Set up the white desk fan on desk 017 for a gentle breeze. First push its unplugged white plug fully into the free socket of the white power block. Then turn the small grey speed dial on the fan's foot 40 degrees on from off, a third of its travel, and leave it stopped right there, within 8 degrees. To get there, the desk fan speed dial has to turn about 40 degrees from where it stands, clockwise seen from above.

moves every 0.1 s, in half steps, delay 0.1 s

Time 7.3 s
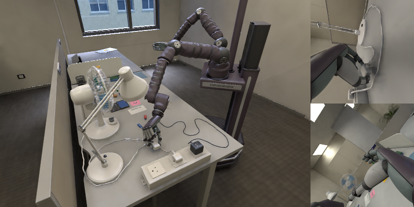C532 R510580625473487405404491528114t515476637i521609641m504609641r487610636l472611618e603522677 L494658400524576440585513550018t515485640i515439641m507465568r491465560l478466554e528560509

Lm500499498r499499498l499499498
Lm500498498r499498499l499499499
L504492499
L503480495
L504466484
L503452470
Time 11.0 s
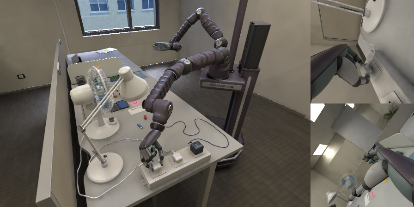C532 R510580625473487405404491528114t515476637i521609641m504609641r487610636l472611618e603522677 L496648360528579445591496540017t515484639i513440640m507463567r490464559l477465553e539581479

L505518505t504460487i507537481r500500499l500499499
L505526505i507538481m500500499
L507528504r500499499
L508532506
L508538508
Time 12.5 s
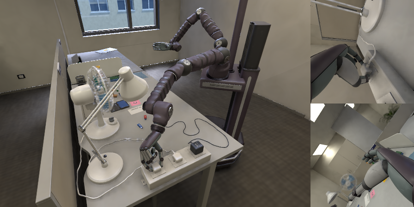C532 R510580625473487405404491528114t515476637i521609641m504609641r487610636l472611618e603522677 L496650360528579446591496541017t516482639i516438641m507463566r490463557l477464552e539582479

hold
L502496501t501470492i503531486
L504498501t500490499i501511497
Lt500501500i500499500
Lt500503500i501497500
Lt500504500i500495500
Lt499503500i500494500m500502506r500502505l501502504
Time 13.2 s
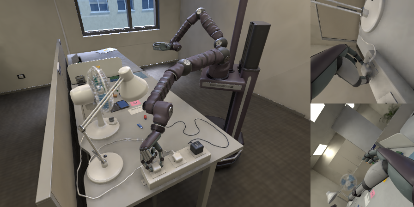C532 R510580625473487405404491528114t515476637i521609641m504609641r487610636l472611618e603522677 L496650360528579446591496540021t517485640i516435641m507463566r490463557l477464552e540581479

Lt499501500m500503509r501504508l501504507
L501498502t499503500i499495500m500502509r501504508l501503507
L498488509t499502500m500500507r500501506l500501506
L494476518501498502500r500500504l500501504
L487466537498496507500m500499503r500500503e472468544
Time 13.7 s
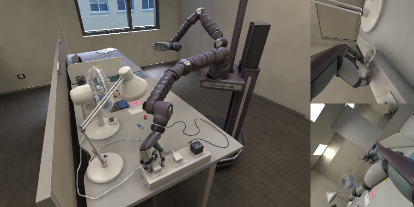C532 R510580625473487404404491528114t515476637i521609641m504609641r487610636l472611618e603522677 L496650360528579446591496541028t515489640i515428641m507465578r491467567l478468561e539580480

L483464552495490514500e463460563
L478476568492486523500m500500501e457458581
L478486576490480532500e460456585
L480498582489476536500
L480500584489476536500
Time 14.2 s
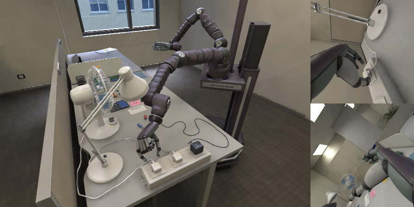C532 R510580625473487405404491528114t515476637i521609641m504609641r487610636l472611618e603522677 L491645373520580444586512549028t515490640i515427641m507465580r491468570l478469562e531570496

L480500584489476536500
L482502581489476536500
L482504583489476536500
L482504583489476536500
L482502583489476536500
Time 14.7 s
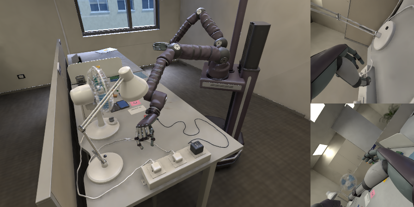C532 R510580625473487405404491528114t515476637i521609641m504609641r487610636l472611618e603522677 L484645390508579440569539561028t515490640i515427641m507465580r491468570l478469562e527564512

L482502581489474536500
L478502580493474537500
L473502577499474537500
L465498573505476536500
L461496566512478536500
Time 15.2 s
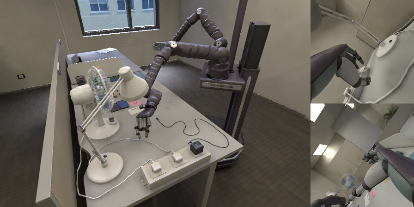C532 R510580625473487405404491528114t515476637i521609641m504609641r487610636l472611618e603522677 L478646408498577436542559569028t515490640i515427641m507465580r491468570l478469562e526562523

L456494561516478537500
L456494559520480536500
L455492557520480536500
L455494557520480536500
L454494555520480536500
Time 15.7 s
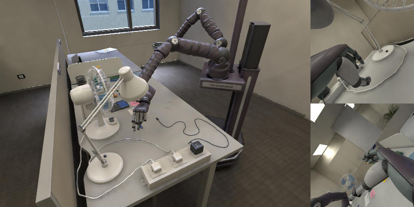C532 R510580625473487405404491528114t515476637i521609641m504609641r487610636l472611618e604522677 L467646421485582444514557581028t515490640i515427641m507465580r491468570l478469562e527555522

L456494555520480536500
L457494557520480536500
L457496557520480536500e501496504
L455496557520480536500e500500506
L455496557520480536500
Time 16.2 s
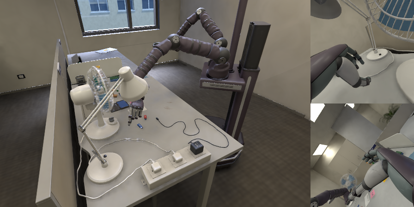C532 R510580625473487405404491528114t515476637i521609641m504609641r487610636l472611618e604522677 L456645434470583453486545588028t515490640i515427641m507465580r491468570l478469562e528553522

L455496557520480536500
L457496559520480536500
L457496557520480536500
L456496559520480536500
L457496557520482536500
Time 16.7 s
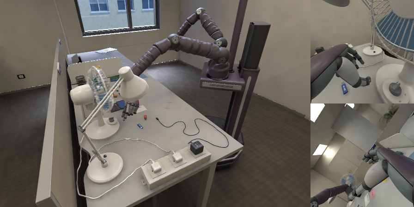C532 R510580625473487405404491528114t515476637i521609641m504609641r487610636l472611618e603522677 L445644447454579459462524589028t515490640i515427641m507465580r491468570l478469562e528554523

L459498556519482534500
L465498546516484529500
L471498539512486524500
L482498525508492516500
L490498517507494511500
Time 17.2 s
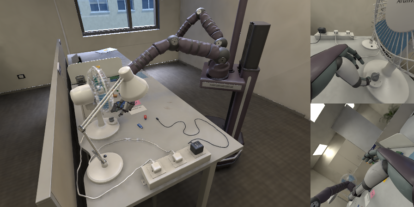C532 R510580625473487405404491528114t515476637i521609641m504609641r487610636l472611618e603522677 L436644458442572462448503585028t515490640i515427641m507465580r491468570l478469562e527556524

L496496509503498505500
hold
hold
L502498499
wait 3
L492510494t500498500i500505499
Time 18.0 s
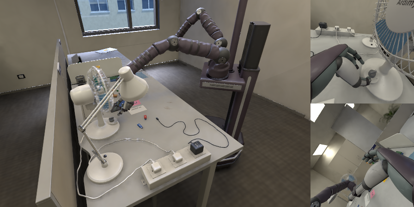C532 R510580625473487405404491528114t515476637i521609641m504609641r487610636l472611618e603522677 L435644459440571462447500585028t515490640i515427641m507465580r491468570l478469562e527556524

L482522488t501490499i501512497m500500498r500500498l500499498
L472534480t500496500i500505499m500500499r500501500l500499500
L468538479t499500500i500496501m500500501r500500501l500500501
L470538479
L473532484t500496500i500503500m500500501
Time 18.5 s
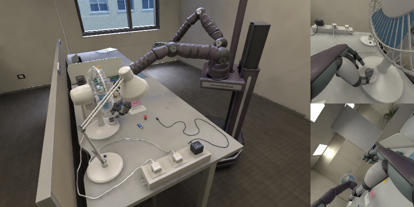C532 R510580625473487405404491528114t515476637i521609641m504609641r487610636l472611618e604522677 L429651456441571462446500584023t515486639i515430641m507465580r491468570l478468563e525568519

L482522488t500495500i500505500
L490512492t500495500i500505500
L497504495t500496500i500504500
L499500498t500496500i500505500
Lt500501500i500505500
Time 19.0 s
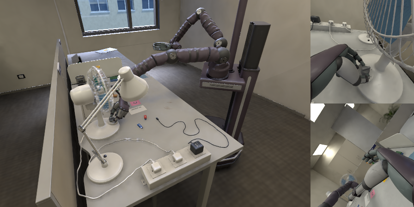C532 R510580625473487405404491528114t515476637i521609641m504609641r487610636l472611618e604522677 L426654454440571462447500585014t515480640i515438641m507465580r491468570l478468563e524576516

Lt500496499i500504498
Lt501487497i501512495m500500497r500500497l500499497
Lt502478495i502520492m500500496r500500496l500500497
Lt502477494i503522491m500500496l500500497
L502498499500502500500t502477494i503522491m500500496r500499496l500500497
L503498497500512500500m500500496l500499497
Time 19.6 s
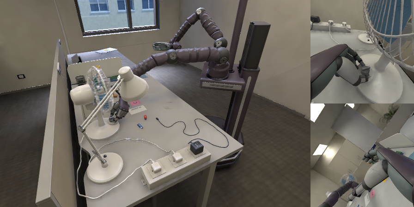C532 R510580625473487405404491528114t515476637i521609641m504609641r487610636l472611618e603522677 L426655454440571463447500585011t515478639i515439640m507465575r491467566l478468559e524576516

L505496495500526500500m500500496r500499497l500499497
L504498493500538500500m500500496r500499497l500499497
L506498492501544502500
L504498493501546502500m500499496r500499497l500499497
L504498493500548500500
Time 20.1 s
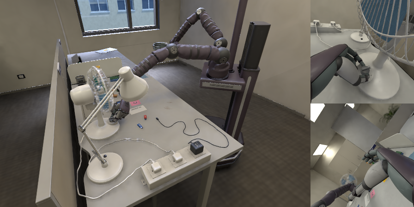C532 R510580625473487405404491528114t515476637i521609641m504609641r487610636l472611618e603522677 L426655453432570479471500596011t515478639i515439640m507464569r491466561l478466554e526565517

L504496493500548500500m500499497r500499497l499499498
L504498493500548500500
L504498493500548500500
L502498493500546500500
L502498493500540500500
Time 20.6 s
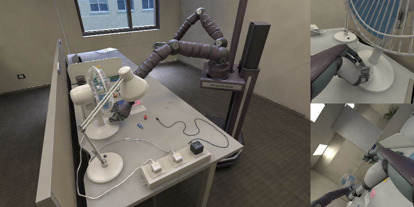C532 R510580625473487405404491528114t515476637i521609641m504609641r487610636l472611618e603522677 L426654453429571505507500600012t515478639i515439640m507463566r491465558l477465552e527560514

L503498495500530500500e498512499
L503498497500518500500
hold
hold
hold
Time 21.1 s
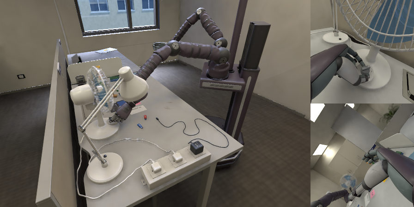C532 R510580625473487405404491528114t515476637i521609641m504609641r487610636l472611618e604522677 L426655453431571515521500598012t515478639i515439640m507463566r491465558l477465552e527562514

L502496501
hold
hold
hold
hold
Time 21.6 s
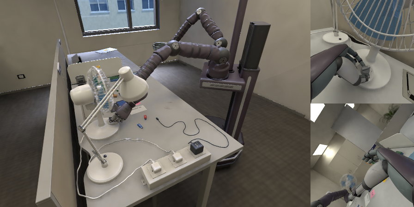C532 R510580625473487405404491528114t515476637i521609641m504609641r487610636l472611618e604522677 L426655453431571515521500598012t515478639i515439640m507463566r491465558l477465552e527561514

hold
hold
Lt501484496i502516494m500499500r500499500l500499500
Lt500495499i500505499m500499500r500499500l500499500
Lt500501500i500499500m500501500r500501500l500501500
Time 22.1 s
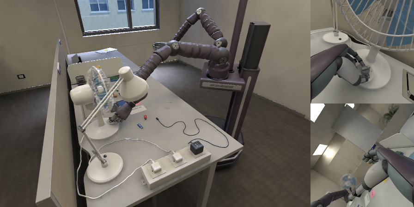C532 R510580625473487405404491528114t515476637i521609641m504609641r487610636l472611618e604522677 L426654453431571515521500598013t515479639i515439640m507463566r491464558l477465552e527561514

Lt500503500i500497500m500501500r500501500l500501500
L502498501500502500500t500505500i500495500m500501501r500501501
Lt500506500i500493500m500501507r500502506l501502505
Lt500504500i500495500m500502509r500503507
Lm500501509r500502508l500501506
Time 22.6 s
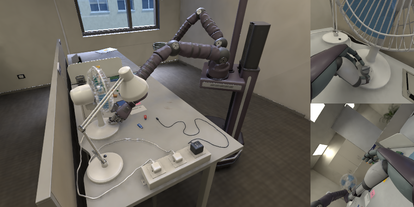C532 R510580625473487405404491528114t515476637i521609641m504609641r487610636l472611618e604522677 L426654453431571515521500598022t515486639i515431640m507465572r491467563l478468556e527561514

L506496500t500506500i500494500m500500506r500501506l500501506
L512490499t500510500i500490500m500499504r500500504
L522480496r500500502
L534466495m500500502r500500501l500500501
L547456498r500500501
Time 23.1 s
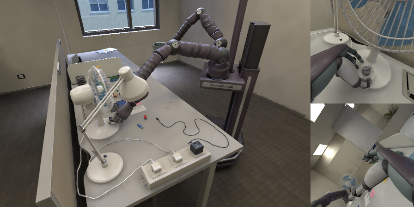C532 R510580625473487405404491528114t515476637i521609641m504609641r487610636l472611618e604522677 L429652452431571515521500598037t515495639i515421640m507465579r491468569l478469562e527559517

L566450506
L579450517
L585452525
L584458530
L574464528
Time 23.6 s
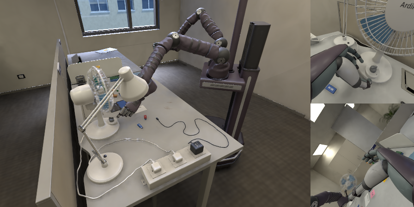C532 R510580625473487405404491528114t515476637i521609641m504609641r487610636l472611618e604522677 L445642456431571515521500598037t515495639i515421640m507465580r491468570l478468563e529550533

L562472525
L546480519
L532486512500500500500
L519492508
hold
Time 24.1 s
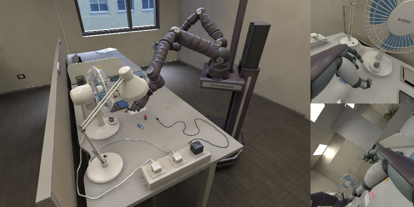C532 R510580625473487405404491528114t515476637i521609641m504609641r487610636l472611618e603522677 L454638460431571515521500598037t515495639i515421640m507465580r491468570l478468563e532545540

hold
L502498499
hold
hold
hold
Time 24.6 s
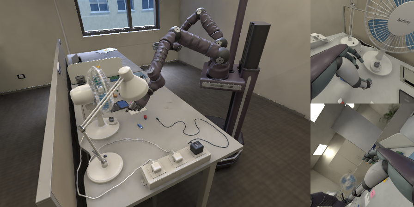C532 R510580625473487405404491528114t515476637i521609641m504609641r487610636l472611618e604522677 L454638460431571515521500598037t515495639i515421640m507465580r491468570l478468563e532545540

hold
hold
hold
hold
hold
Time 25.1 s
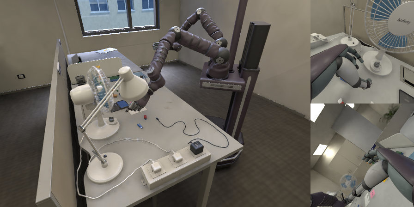C532 R510580625473487405404491528114t515476637i521609641m504609641r487610636l472611618e604522677 L454638460431571515521500598037t515495639i515421640m507465580r491468570l478468563e532545540

hold
hold
hold
hold
hold
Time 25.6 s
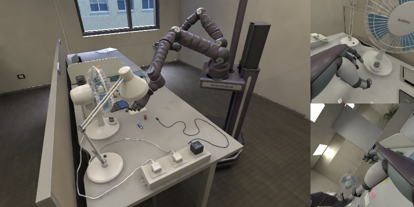C532 R510580625473487405404491528114t515476637i521609641m504609641r487610636l472611618e604522677 L454638460431571515521500598037t515495639i515421640m507465580r491468570l478468563e532545540

hold
hold
hold
hold
hold
